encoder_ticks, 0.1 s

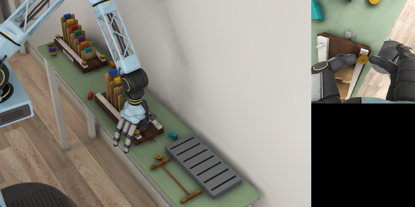R joints -8 51 -45 121 65 37 77, 542 -260 47, 0 0 -100, -95 -32 0, 29, tips 0 -28 157, 30 96 176, 0 25 160, -30 94 177. Torso joints 569. Base. Camera -60 -1420 1284, 40 66 -63, 86 -51 0
1954,2629,1536,3423,2790,2472,2929,29,0,-28,157,30,96,176,0,25,160,-30,94,177,569,0,0,2048

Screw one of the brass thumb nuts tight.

1954,2629,1536,3423,2789,2472,2930,30,0,-28,157,30,110,168,0,25,159,-30,109,169,569,0,0,2048
